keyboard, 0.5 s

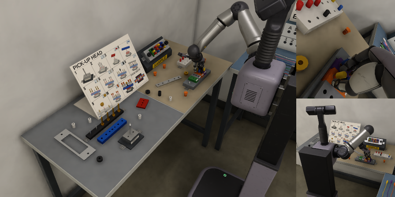R 294 926 1344, 0 100 0, 61 0 80, 9, tips 13 24 105, 13 55 105, 6 37 57, -9 34 52. Base. Camera 1833, 0 65 76, 100 0 0

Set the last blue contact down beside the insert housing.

> d11 r25 w74 index -1 -1 0 middle -1 1 2 ring 0 0 1
